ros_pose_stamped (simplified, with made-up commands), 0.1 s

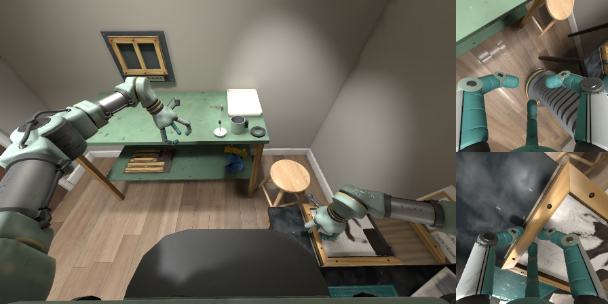R 300 -345 790, -2 2 -100, 1 -100 -2, 24, tips 0 -24 147, 14 10 145, -15 11 145. L 630 195 975, -1 -42 -91, -1 -91 42, 46, tips 0 31 133, 27 -16 133, -27 -15 133. Base. Head 0 47. Camera 106 -2 1448, 68 0 -74, -1 -100 0
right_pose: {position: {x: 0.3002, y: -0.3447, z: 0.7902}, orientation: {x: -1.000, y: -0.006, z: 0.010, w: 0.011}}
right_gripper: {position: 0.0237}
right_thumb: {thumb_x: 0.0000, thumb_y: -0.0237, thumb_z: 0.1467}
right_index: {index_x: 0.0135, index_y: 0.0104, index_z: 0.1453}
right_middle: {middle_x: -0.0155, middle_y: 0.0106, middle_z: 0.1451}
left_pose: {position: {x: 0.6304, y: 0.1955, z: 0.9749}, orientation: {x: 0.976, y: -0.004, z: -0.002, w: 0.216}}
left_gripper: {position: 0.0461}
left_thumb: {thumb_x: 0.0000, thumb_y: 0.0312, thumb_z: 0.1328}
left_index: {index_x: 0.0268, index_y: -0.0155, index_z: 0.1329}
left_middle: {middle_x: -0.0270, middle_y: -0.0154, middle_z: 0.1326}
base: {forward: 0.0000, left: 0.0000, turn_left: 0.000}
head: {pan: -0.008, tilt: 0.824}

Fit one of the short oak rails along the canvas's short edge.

right_pose: {position: {x: 0.3001, y: -0.3453, z: 0.7949}, orientation: {x: -1.000, y: -0.005, z: 0.010, w: 0.011}}
right_gripper: {position: 0.0290}
right_thumb: {thumb_x: 0.0000, thumb_y: -0.0252, thumb_z: 0.1462}
right_index: {index_x: 0.0200, index_y: 0.0119, index_z: 0.1458}
right_middle: {middle_x: -0.0210, middle_y: 0.0121, middle_z: 0.1456}
left_pose: {position: {x: 0.6302, y: 0.1955, z: 0.9749}, orientation: {x: 0.976, y: -0.004, z: -0.002, w: 0.216}}
left_gripper: {position: 0.0463}
left_thumb: {thumb_x: 0.0000, thumb_y: 0.0309, thumb_z: 0.1330}
left_index: {index_x: 0.0269, index_y: -0.0157, index_z: 0.1328}
left_middle: {middle_x: -0.0265, middle_y: -0.0154, middle_z: 0.1328}
head: {pan: -0.010, tilt: 0.824}
